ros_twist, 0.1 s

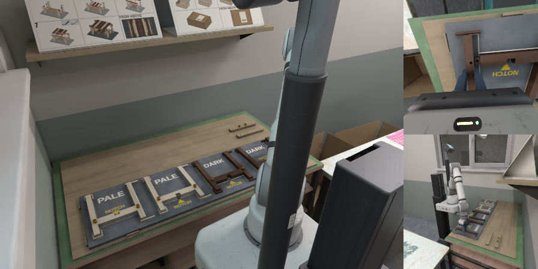R 401 -393 44, 0 0 -100, 6 100 0, 17. Base. Camera -311 446 751, 74 -43 -51, -51 -86 -1

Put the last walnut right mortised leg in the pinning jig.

twist: {linear: {x: -0.001, y: 0.008, z: -0.016}, angular: {x: 0.00, y: 0.00, z: 0.00}}
gripper: {position: 0.000}
cmd_vel: {linear: {x: 0.000, y: 0.000}, angular: {z: 0.00}}
